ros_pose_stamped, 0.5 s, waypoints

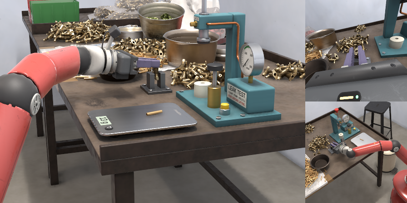R 603 508 840, 98 14 -14, 14 -99 0, 13. Camera 192 -803 1145, 28 91 -29, 95 -30 -1
pose: {position: {x: 0.6032, y: 0.5082, z: 0.8398}, orientation: {x: -0.752, y: -0.054, z: -0.655, w: 0.047}}
gripper: {position: 0.0130}

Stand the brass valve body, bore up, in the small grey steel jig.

pose: {position: {x: 0.6029, y: 0.5078, z: 0.8209}, orientation: {x: -0.753, y: -0.054, z: -0.654, w: 0.047}}
gripper: {position: 0.0000}
